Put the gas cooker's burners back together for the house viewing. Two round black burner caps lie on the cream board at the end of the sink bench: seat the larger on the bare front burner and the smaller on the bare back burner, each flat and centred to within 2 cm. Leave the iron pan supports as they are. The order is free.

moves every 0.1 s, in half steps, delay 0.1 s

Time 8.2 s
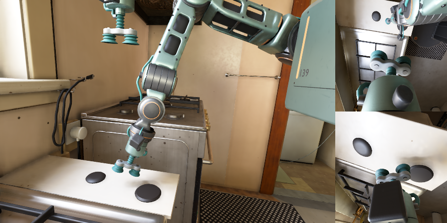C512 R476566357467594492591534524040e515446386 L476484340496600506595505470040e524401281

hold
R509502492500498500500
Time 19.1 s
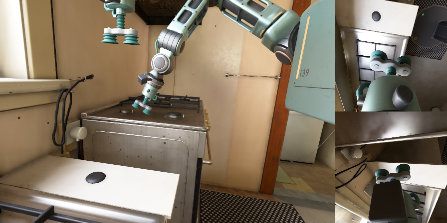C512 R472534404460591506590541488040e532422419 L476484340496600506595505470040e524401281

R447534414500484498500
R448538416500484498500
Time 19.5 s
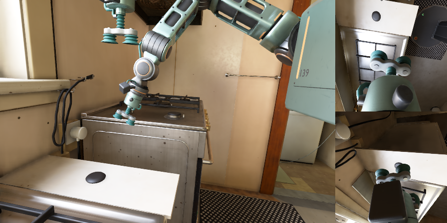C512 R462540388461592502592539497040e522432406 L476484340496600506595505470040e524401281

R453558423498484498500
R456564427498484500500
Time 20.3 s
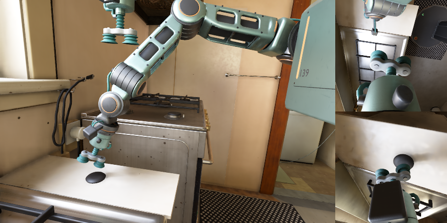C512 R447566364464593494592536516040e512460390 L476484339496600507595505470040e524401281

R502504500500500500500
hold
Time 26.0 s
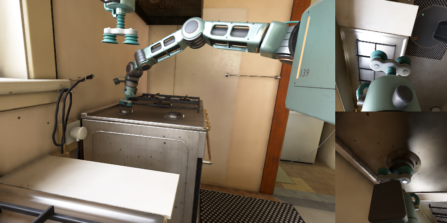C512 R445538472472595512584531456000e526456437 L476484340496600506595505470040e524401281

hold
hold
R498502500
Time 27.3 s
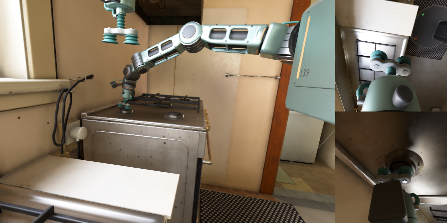C512 R443542471474596513585529456000e523461435 L476484340496600507595506470040e524401281

hold
hold
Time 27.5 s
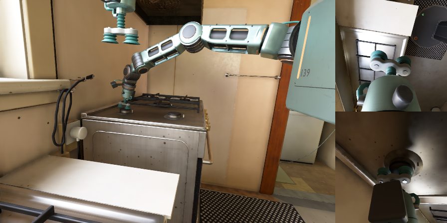C512 R443542470474596514585529456000e523460435 L476484339496600507595505470040e524401281

hold
hold
hold
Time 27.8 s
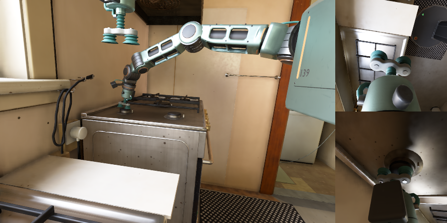C512 R443542470474596513585529456000e523460435 L476484340496600506595505470040e524401281

R498502502500500500530
hold
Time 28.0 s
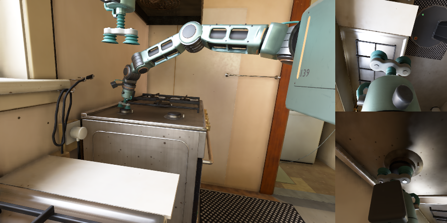C512 R443542471475596513585528456000e523461434 L476484340496600507595505470040e524401281

hold
hold
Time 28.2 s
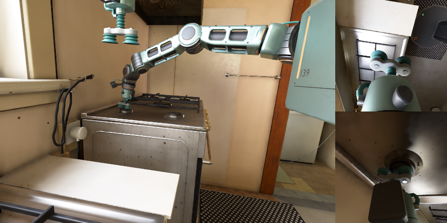C512 R443542471475596513585528456040e523462434 L476484340496600506595505470040e524401281

hold
R504488497503500504500
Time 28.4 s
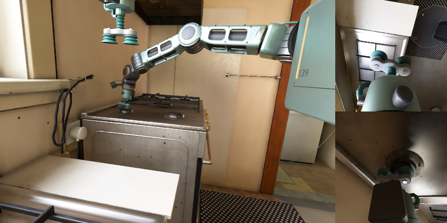C512 R443542471474596513585529456040e523461434 L476484340496600506595505470040e524401281

R504474497
R509454492503500504500
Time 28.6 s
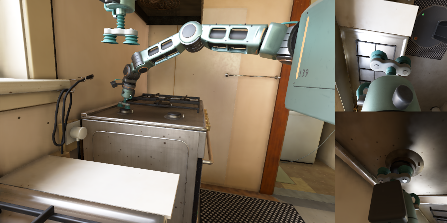C512 R443540471473595514585530456040e524458435 L476484340496600506595505470040e524401281

R518434488503500508500
R535420479504500509500
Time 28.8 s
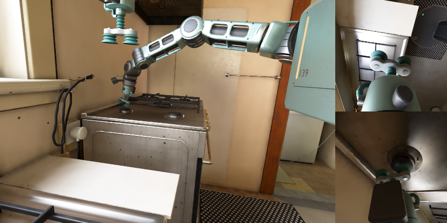C512 R444533470471594515584533457040e527450436 L476484340497600506595505470040e524401281

R550416472506500509500
R561422466505500507500
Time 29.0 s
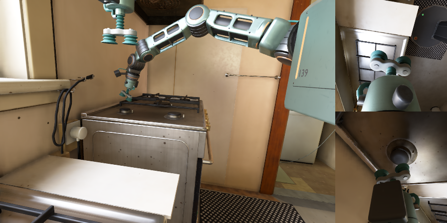C512 R450524467467593517583537458040e533438438 L476484340497600506595505470040e524401281

R564434464503498508500
R555454467503500506500
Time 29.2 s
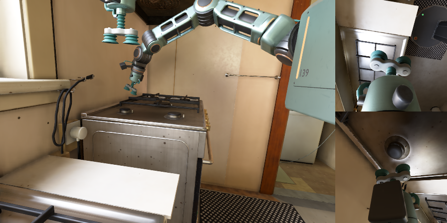C512 R457516464464592518582540459040e540428440 L476484340496600506595505470040e524401281

R542470474503500504500
R528486485
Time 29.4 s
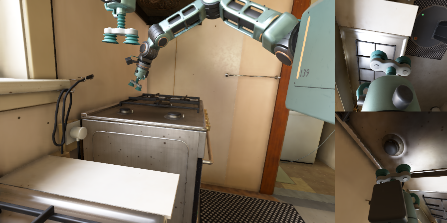C512 R461512461462591520581542459040e545423441 L476484340496600506595505470040e524401281

hold
hold
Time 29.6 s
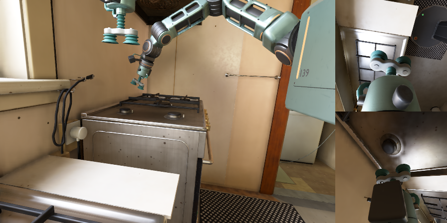C512 R463512461463591520581542459040e546421441 L476484340496600506595505470040e524401281

R500500498
hold
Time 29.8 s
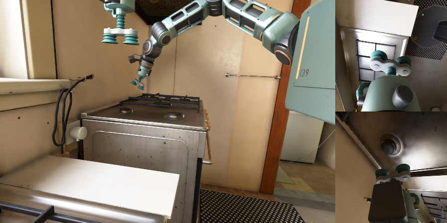C512 R463512461463591520581542459040e546422441 L476484340496600506595505470040e524401281

hold
R503500495
R503498493
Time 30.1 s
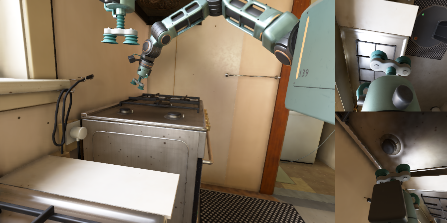C512 R463512461463591520581542459040e546421441 L476484340496600506595505470040e524401281

R503498493
hold
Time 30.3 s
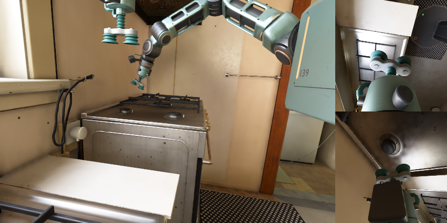C512 R463512460463591519581542459040e546421441 L476484340496600506595505470040e524401281

hold
hold
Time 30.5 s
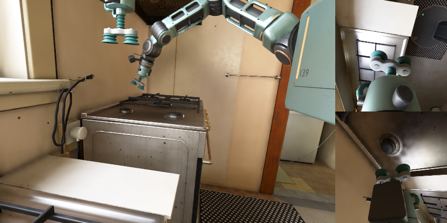C512 R463512460463591519581542459040e546421441 L476484340496600506595505470040e524401281

hold
hold
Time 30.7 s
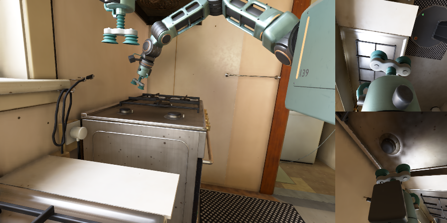C512 R463512460463591519581542459040e546421441 L476484340496600506595505470040e524401281

hold
hold
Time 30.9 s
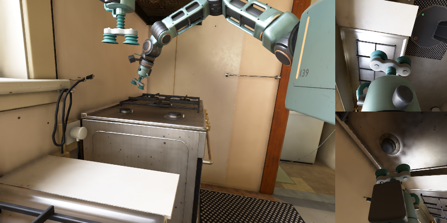C512 R463512460463591519581542459040e546421441 L476484340496600506595505470040e524401281

hold
hold
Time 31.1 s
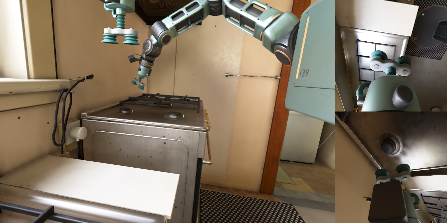C512 R463512460463591519581542459040e546421441 L476484340496600506595505470040e524401281

done
